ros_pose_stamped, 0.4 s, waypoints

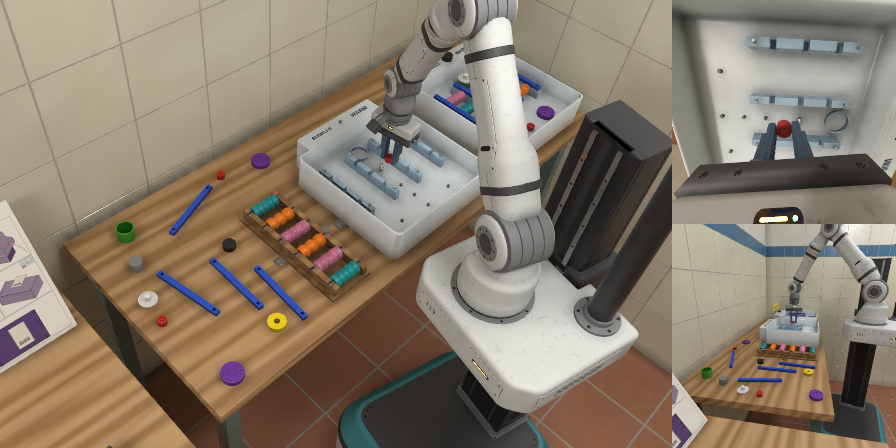R -17 -461 120, 0 0 -100, 37 -93 0, 21. Base. Camera 796 485 1255, -38 -54 -75, -85 52 7
pose: {position: {x: -0.0166, y: -0.4614, z: 0.1199}, orientation: {x: -0.982, y: -0.187, z: -0.002, w: 0.001}}
gripper: {position: 0.0209}
base: {forward: 0.0000, left: 0.0000, turn_left: 0.000}

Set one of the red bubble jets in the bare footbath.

pose: {position: {x: -0.0357, y: -0.4275, z: 0.0792}, orientation: {x: -0.994, y: -0.106, z: -0.001, w: 0.004}}
gripper: {position: 0.0005}
base: {forward: 0.0001, left: 0.0000, turn_left: 0.000}
